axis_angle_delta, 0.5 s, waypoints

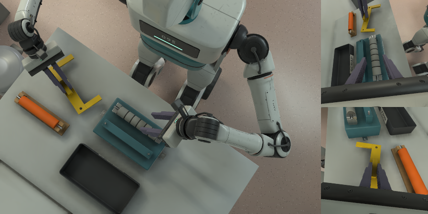R 408 -274 50, 30 57 -77, 88 -47 0, 15. L 391 61 144, 14 -61 -78, -95 13 -28, 54. Base. Camera 498 146 1295, -15 -7 -99, -46 89 1

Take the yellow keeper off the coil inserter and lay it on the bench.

right position: 0.0 0.0 0.1; rotation: 0.19 0.98 -0.03 0.1; gripper: 0.0
left position: 0.2 -1.4 -1.4; rotation: -0.79 0.10 -0.61 0.1
base: 0.0 0.0 0.0
